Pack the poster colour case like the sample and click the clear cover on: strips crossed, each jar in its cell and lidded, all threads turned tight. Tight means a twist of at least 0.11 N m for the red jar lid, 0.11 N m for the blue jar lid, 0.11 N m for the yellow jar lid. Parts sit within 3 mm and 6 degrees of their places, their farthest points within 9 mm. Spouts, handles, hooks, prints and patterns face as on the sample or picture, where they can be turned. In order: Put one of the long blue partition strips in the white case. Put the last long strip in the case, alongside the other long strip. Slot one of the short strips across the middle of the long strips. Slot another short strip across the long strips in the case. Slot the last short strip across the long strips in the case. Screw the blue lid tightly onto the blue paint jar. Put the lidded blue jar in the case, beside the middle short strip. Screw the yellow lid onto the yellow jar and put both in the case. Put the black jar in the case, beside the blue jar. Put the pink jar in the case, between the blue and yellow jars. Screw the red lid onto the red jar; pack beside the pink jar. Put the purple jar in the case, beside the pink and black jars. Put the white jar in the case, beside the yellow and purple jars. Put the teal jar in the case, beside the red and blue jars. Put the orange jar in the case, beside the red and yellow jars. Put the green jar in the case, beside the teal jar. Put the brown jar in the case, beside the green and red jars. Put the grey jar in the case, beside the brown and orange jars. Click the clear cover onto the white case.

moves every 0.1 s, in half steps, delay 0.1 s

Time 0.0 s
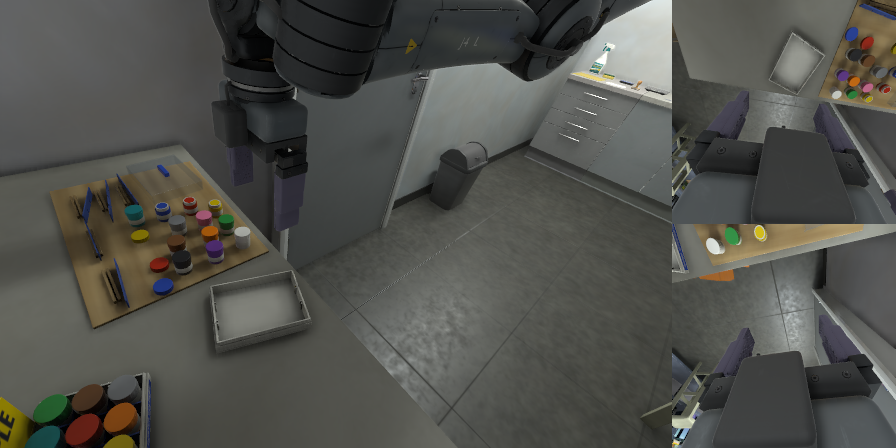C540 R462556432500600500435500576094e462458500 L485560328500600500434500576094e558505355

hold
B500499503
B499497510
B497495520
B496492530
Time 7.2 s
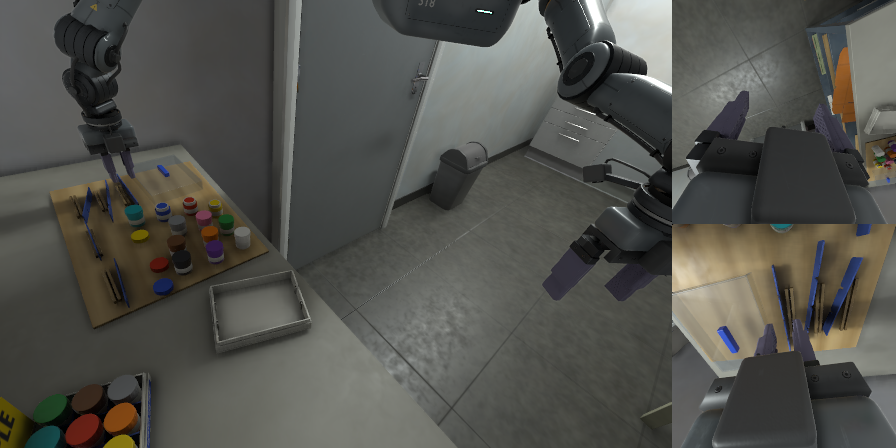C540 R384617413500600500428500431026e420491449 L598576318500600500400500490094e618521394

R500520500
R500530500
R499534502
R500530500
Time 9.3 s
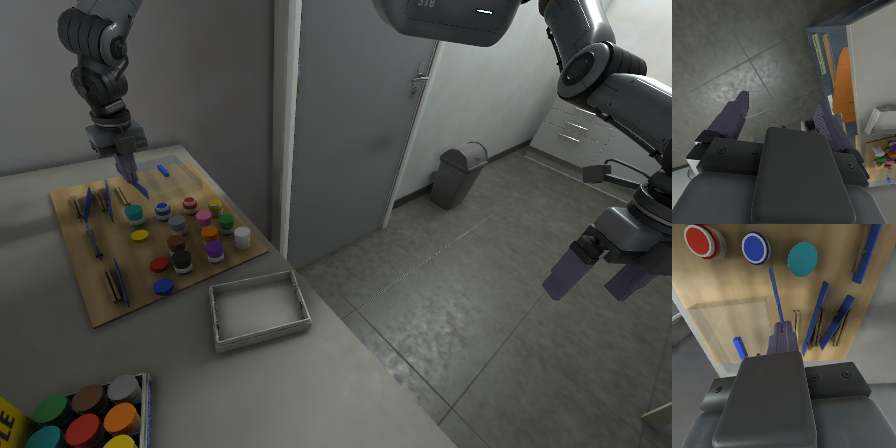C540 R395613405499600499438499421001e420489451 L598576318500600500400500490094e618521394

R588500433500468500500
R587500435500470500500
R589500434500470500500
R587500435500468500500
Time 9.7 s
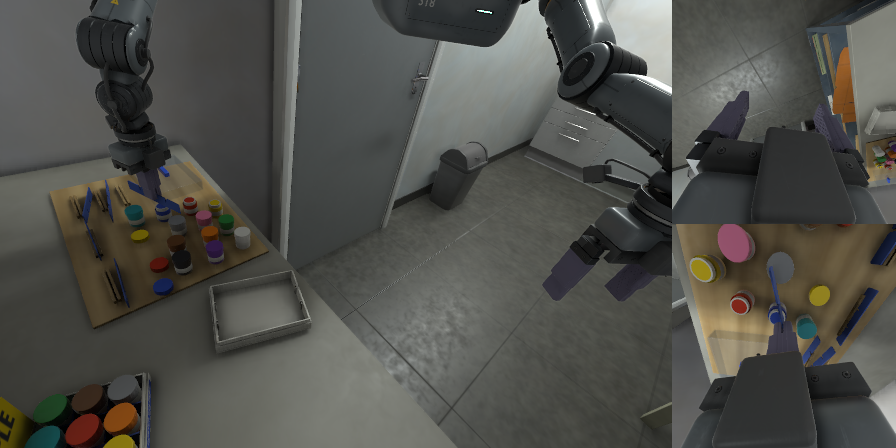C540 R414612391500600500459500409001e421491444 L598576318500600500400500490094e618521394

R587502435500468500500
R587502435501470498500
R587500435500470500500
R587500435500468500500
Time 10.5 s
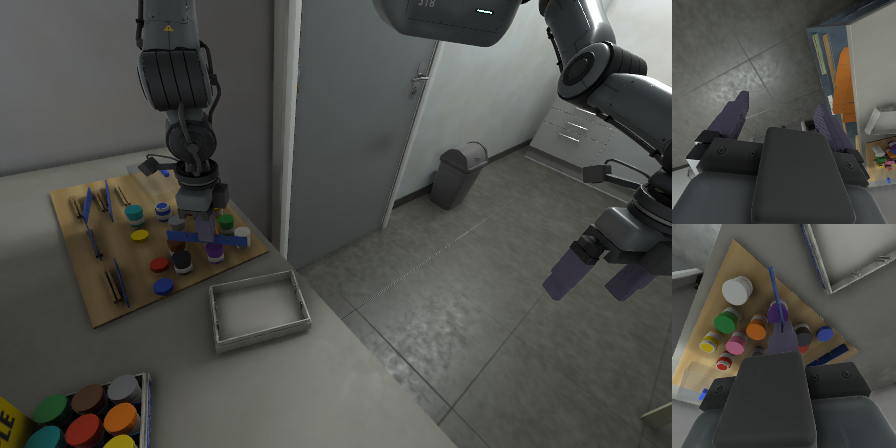C540 R453613362500600500506500400001e432498417 L598576318500600500400500490094e618521394

R587500435500468500500
R584504436500470500500
R571514446500474500500
R557522459500480500500
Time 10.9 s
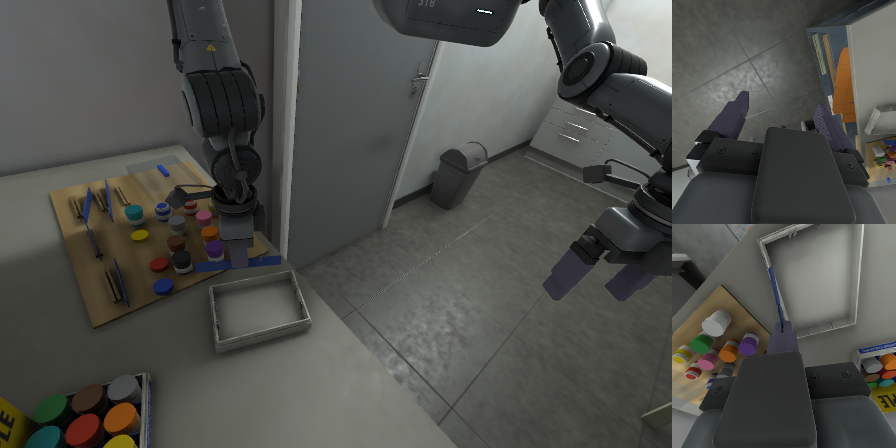C540 R472613347500600500529500404001e444502401 L598576318500600500400500490094e618521394

R531530479500490500500
R509532493
R497524501
R498510499
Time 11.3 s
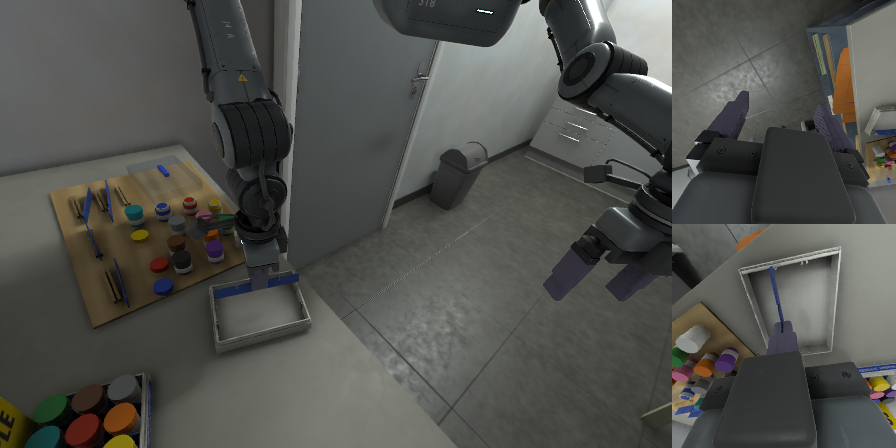C540 R480619342500600501537501407001e453506395 L599576318500600500400500490094e618521394

hold
R500500500
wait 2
R497502501
R494502499
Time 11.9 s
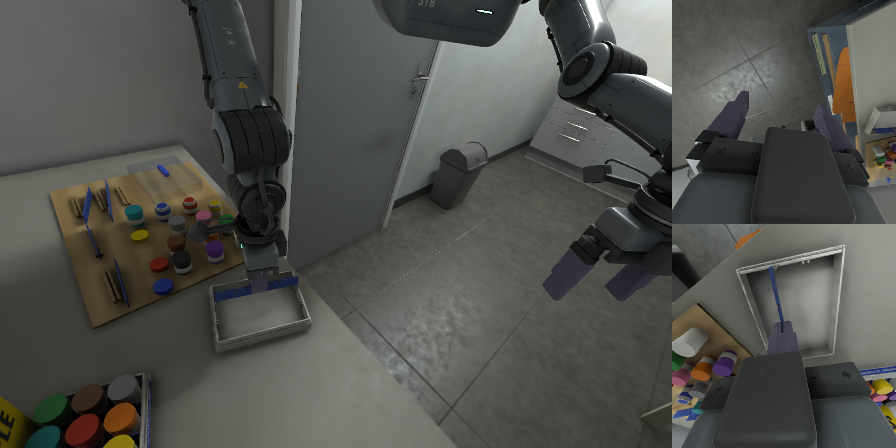C540 R479620342500600500537500407001e453507395 L598576318500600500400500490094e618521394

hold
R498502499
R500506500
R500508500500498500500
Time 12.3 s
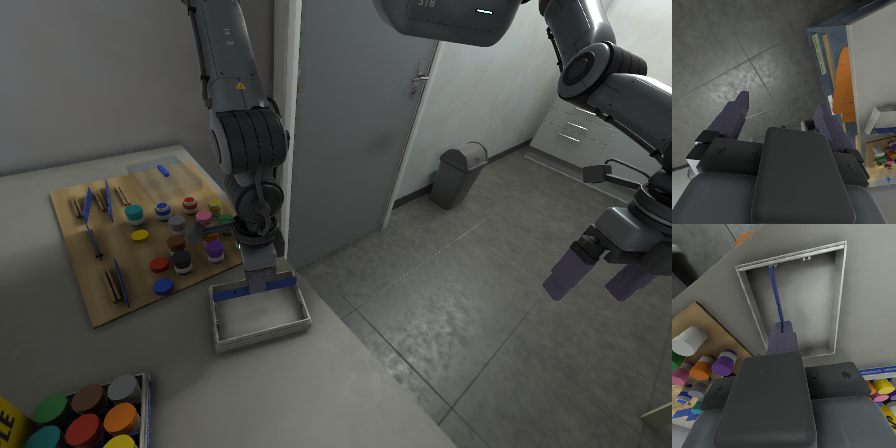C540 R479621342500600500537500407001e453507395 L598576318500600500400500490094e618521394

R500508500
R500508500
hold
hold
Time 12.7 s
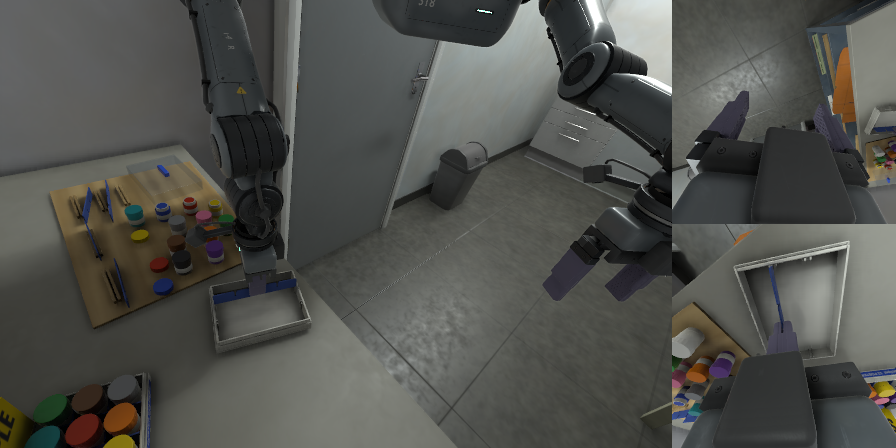C540 R479622342500600500538500407001e453508395 L598576318500600500400500490094e618521394

R499512502
R500516500
R502516501
R500516500
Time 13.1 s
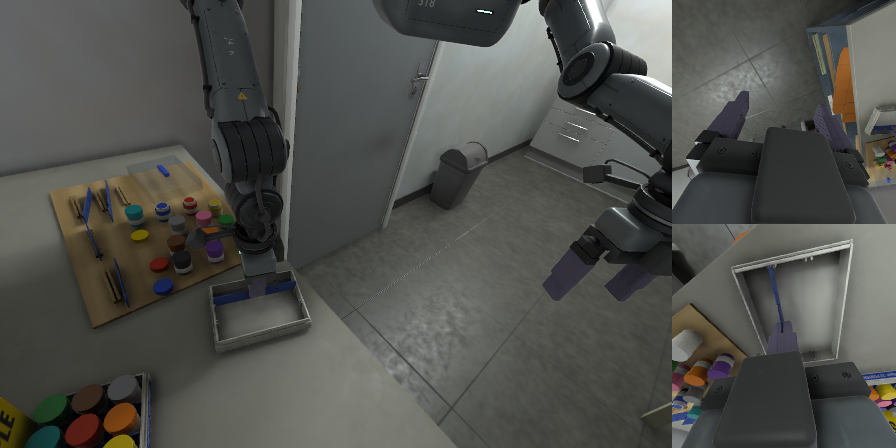C540 R478624342500600500538500407001e454509394 L598576318500600500400500490094e618521394

R500512500
R500508500500500500513
hold
hold
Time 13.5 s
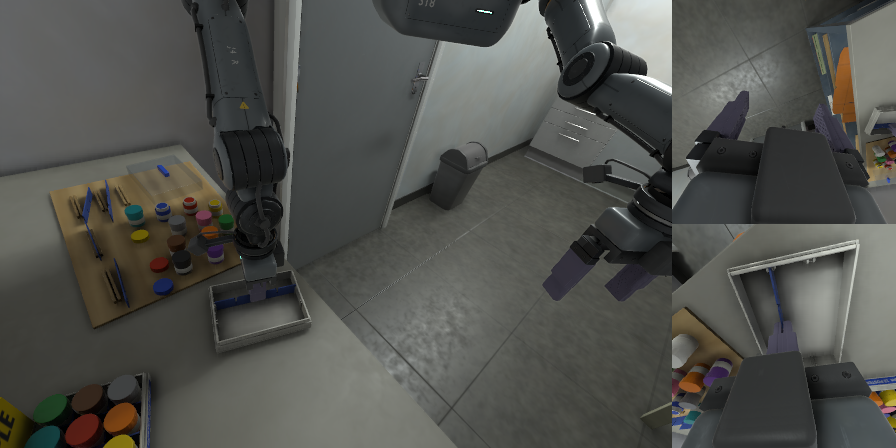C540 R479627342500600500538500407001e455511394 L598576318500600500400500490094e618521394

hold
hold
hold
hold
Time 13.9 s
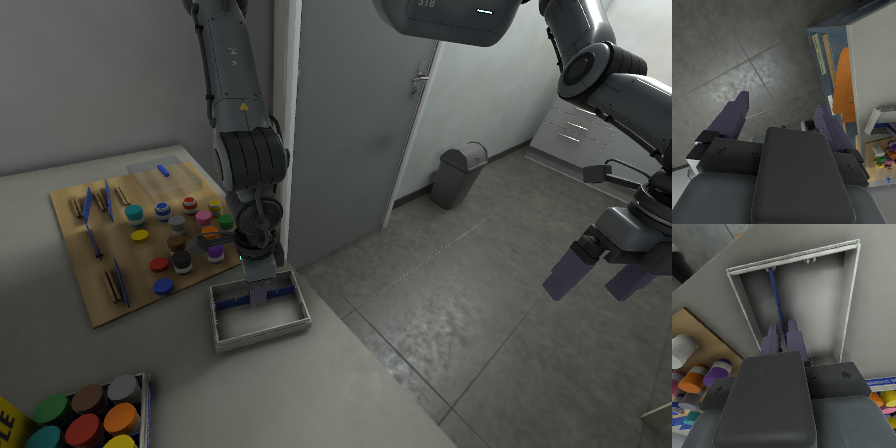C540 R479627342500600500538500407014e456511394 L598576318500600500400500490094e618521394

hold
R500484500
R497466503500502500500
R477454512500508500500
R457454525500518500512e452466530
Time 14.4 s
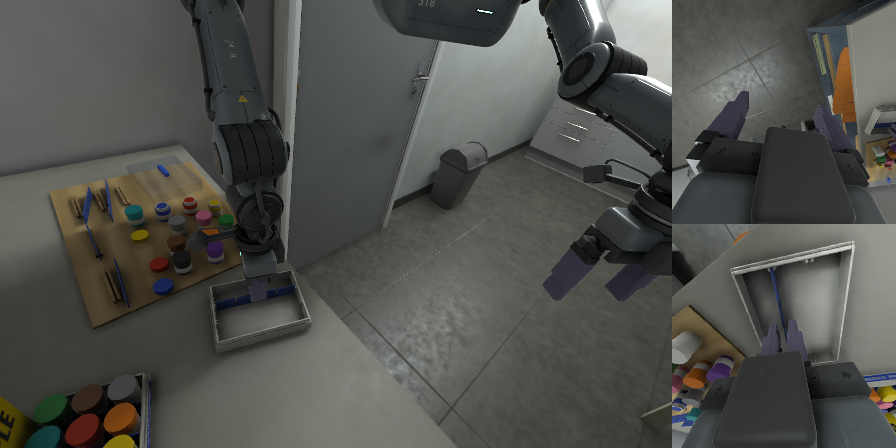C540 R478624342500600500537500407014e454509395 L599576318500600500400500490094e619521394

R432468542500526500500e441470546
R415484551500532500500e438480558
R408496556500536500500e443486562
R411500555500538500500
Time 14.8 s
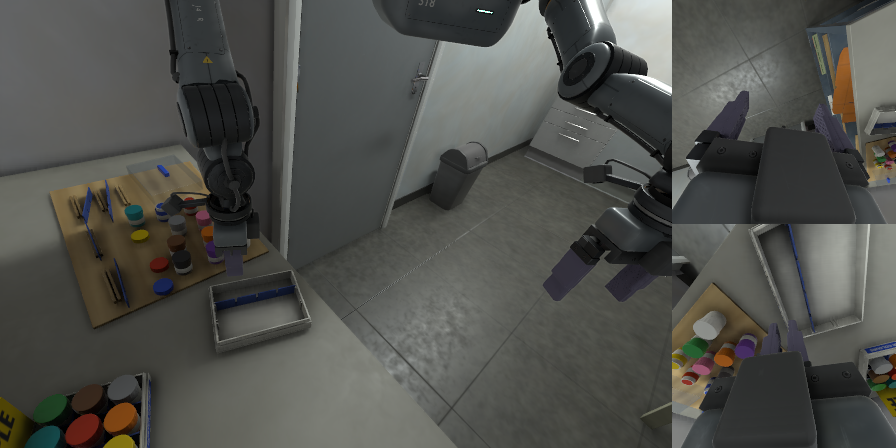C540 R464617350500600500520500402016e441503405 L598576318500600500400500490094e618522394

R409502554500538500500
R409502554500536500500
R408502556500536500500
R409500554500536500500
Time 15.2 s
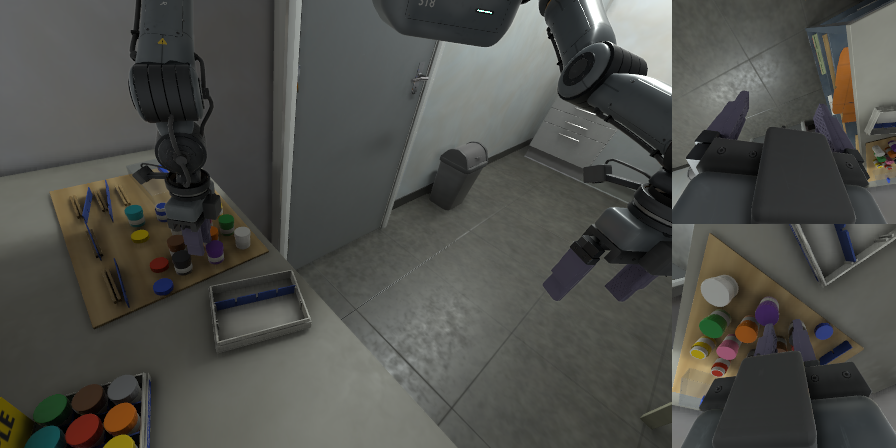C540 R444617362500600500491500400026e431500418 L598576318500600500400500490094e619521394

R409500554500536500500
R407500554500536500500
R408502556501536498500
R409502554500536500500
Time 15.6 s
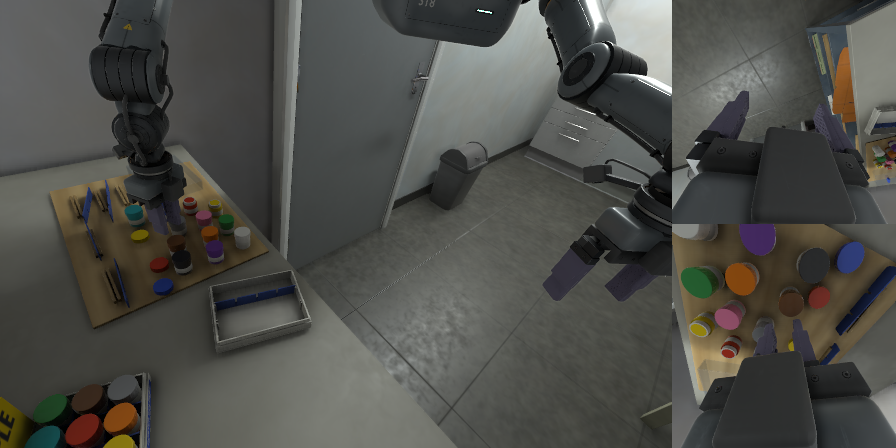C540 R424617374500600500464500407026e425497430 L598576318500600500400500490094e618521394

R409502554500536500500
R409500554500536500500
R408500556500536500500
R410500553500536500500
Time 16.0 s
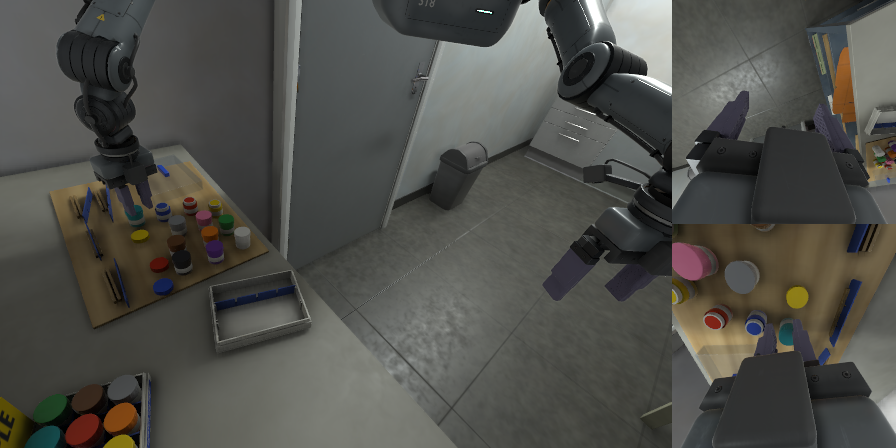C540 R404617387500600500440500420026e423496437 L599576318500600500400500490094e618521394

R410502553500536500500
R415502551500534500500
R434500541499526502500
R456500527499518502500
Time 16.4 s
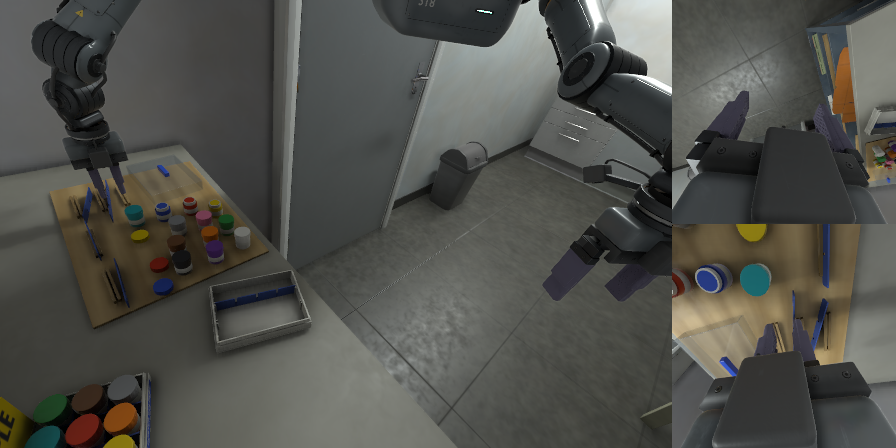C540 R384617398501600500420500440026e422496439 L598576318500600500400500490094e618521394

R477500514502510501500
R492502503
R498500499500500500500
R499500502
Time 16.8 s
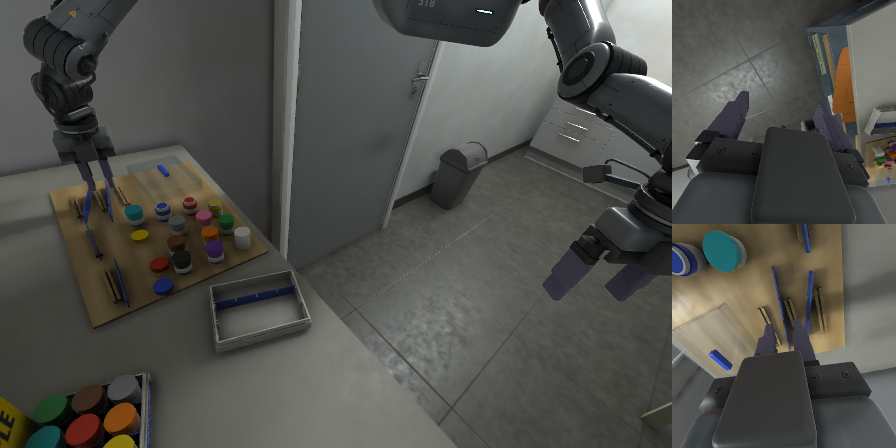C540 R378617402500600500415500447026e423498439 L598576318500600500400500490094e618521394

hold
hold
R500510500
R499522502500502500500
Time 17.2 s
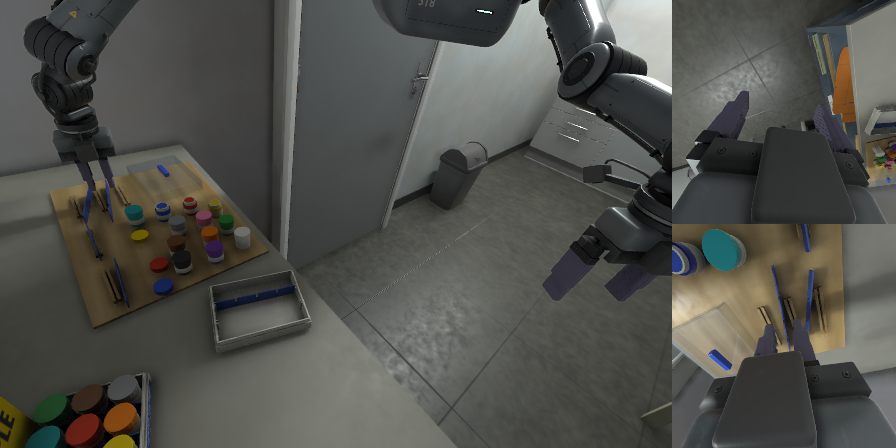C540 R378617402500600500415500447026e422498439 L598576318500600500400500490094e618521394

R501530503
R502534501
R502530501
R502524501500500500474e508510486
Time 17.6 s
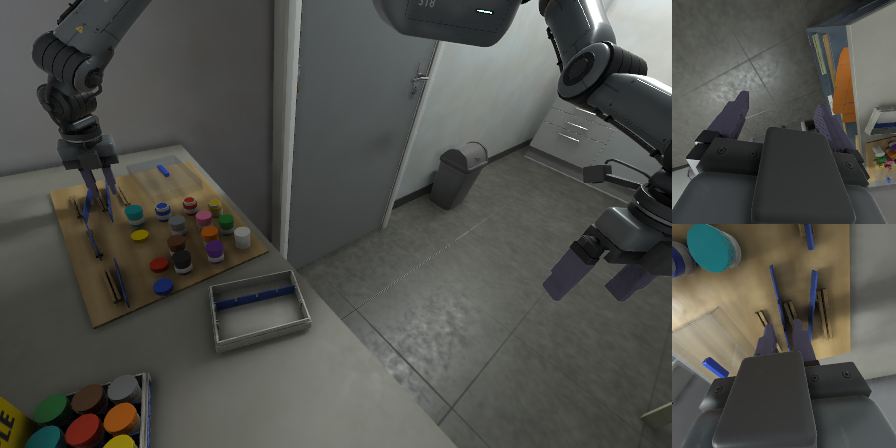C540 R378623403500600500415500447026e424502437 L598576318500600500400500490094e618521394

R500514500e505506489
R499506497
hold
R500502500
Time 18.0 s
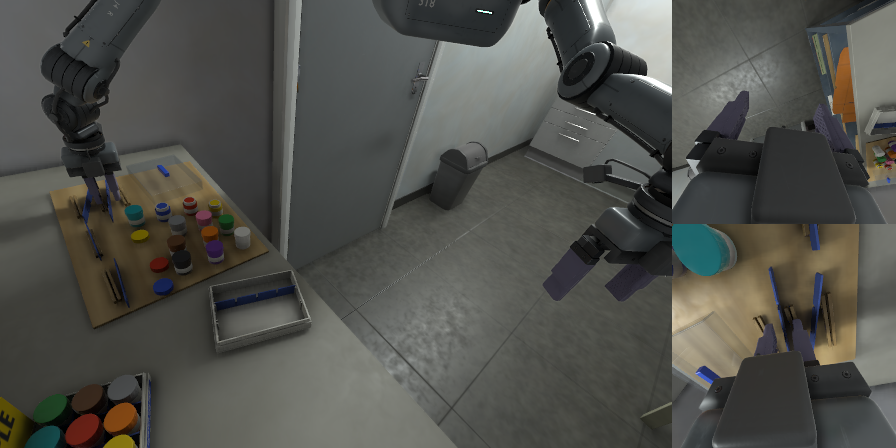C540 R378627403500600500415500447026e425504434 L598576318500600500400500490094e618521394

hold
hold
hold
hold
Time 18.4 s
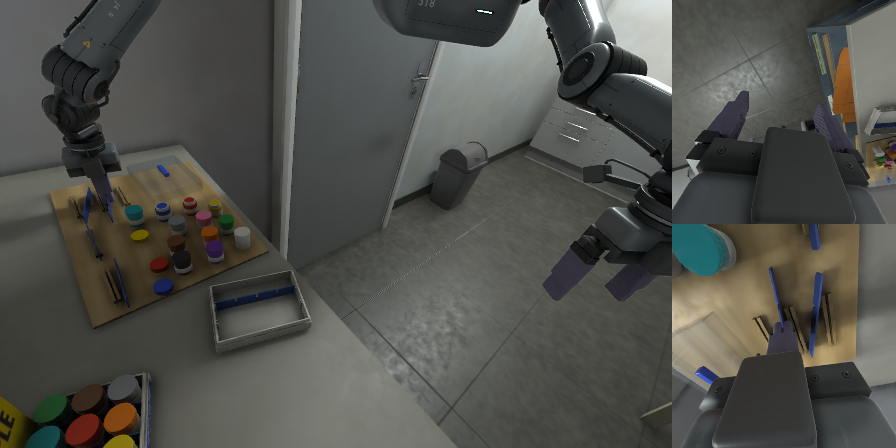C540 R378627403500600500415500447001e425504434 L598576318500600500400500490094e618521394

R500484500
R503466499
R510448491499496502500
R526444481500490500500
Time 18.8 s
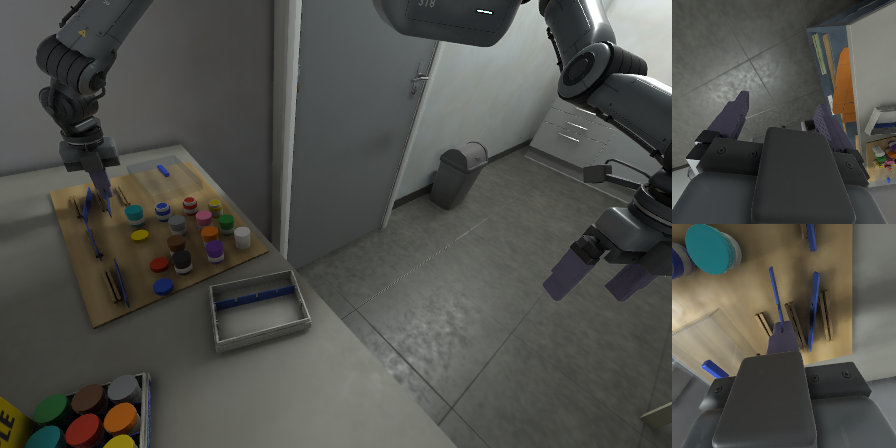C540 R378622402500600500415500447001e424501436 L598576318500600500400500490094e618521394

R552454466500480500500
R573470451500472500500
R585486443501468498500
R586496441501466498500
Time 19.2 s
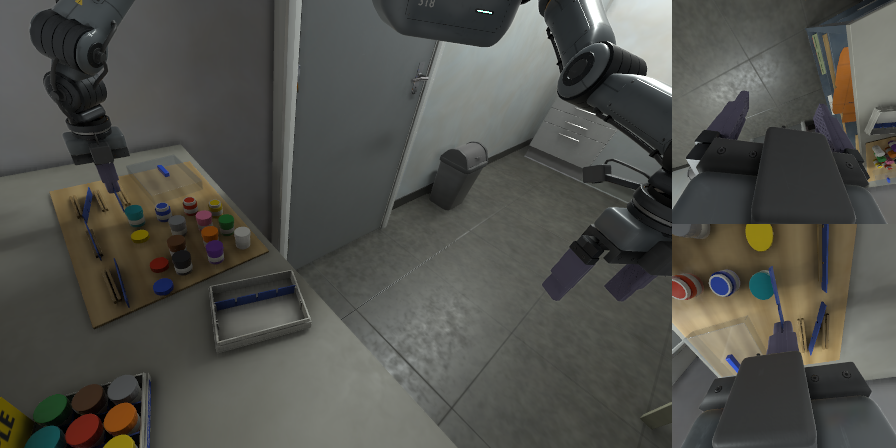C540 R391613394500600500425499434001e421493442 L598576318500600500400500490094e618521394

R586500441500466500500
R588500442500466500500
R588500442500468500500
R587500439500468500500
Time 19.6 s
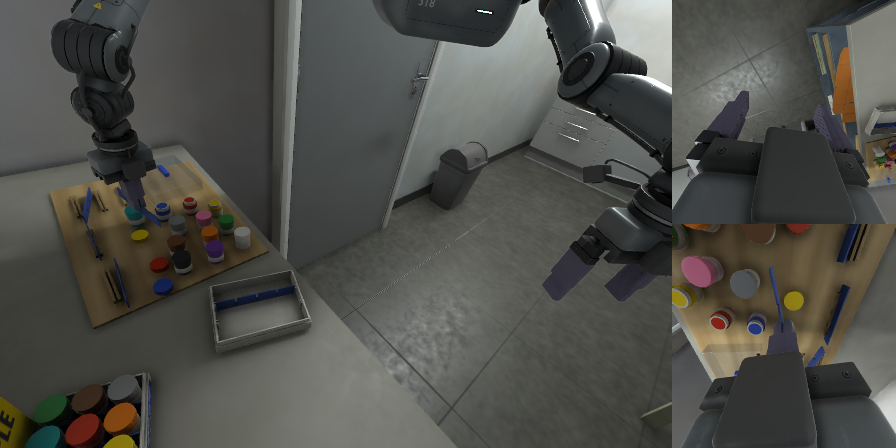C540 R410613381500600500445500416001e423494437 L598576318500600500400500490094e618521394

R586502441501466498500
R586502441501466498500e520510448
R586500441500466500500
R587498439500466500500
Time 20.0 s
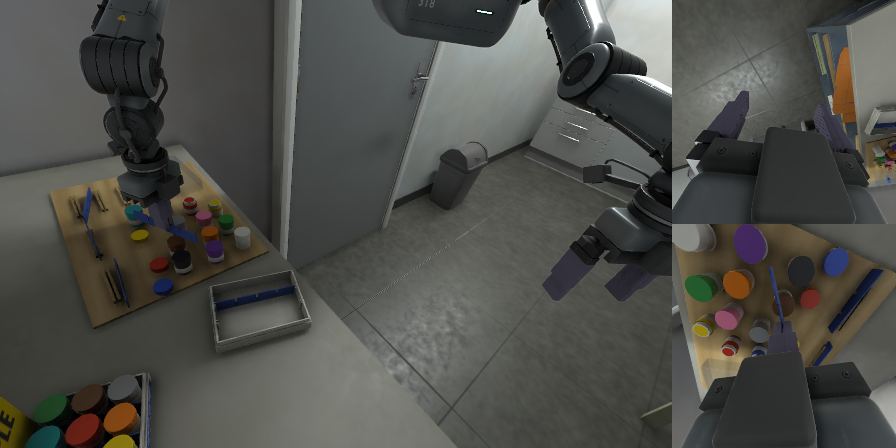C540 R429613368500600500468500405001e426497427 L599576318500600500400500490094e618522394

R585500443500468500500
R586500441500468500500
R586500441500466500500
R589500440500466500500
